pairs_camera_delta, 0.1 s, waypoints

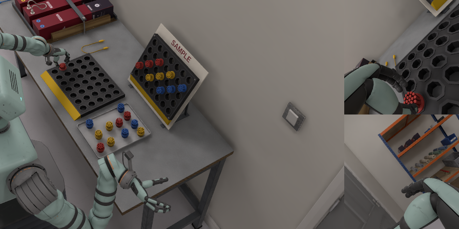R -18 249 1418, 98 6 19, 7 78 -62, 81, tips 13 -10 103, 18 89 104, 3 90 105. L -543 -255 2223, -6 57 82, -72 54 -43, 32, tips 14 -16 104, 20 -61 105, 5 -61 104. Base. Camera 2491, 11 -62 -78

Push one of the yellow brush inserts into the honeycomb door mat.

R: position x=+0 y=+1 z=-1 rotation rx=+0.1 ry=+0.0 rz=+0.0 | L: position x=+30 y=+25 z=-55 rotation rx=+10.6 ry=+5.1 rz=+2.4 grip=+4 thumb thumb_x=-1 thumb_y=+2 thumb_z=+0 index index_x=+0 index_y=-2 index_z=+1 middle middle_x=+0 middle_y=-3 middle_z=+1 | base forward=+0 left=+0 turn_left=+0.0
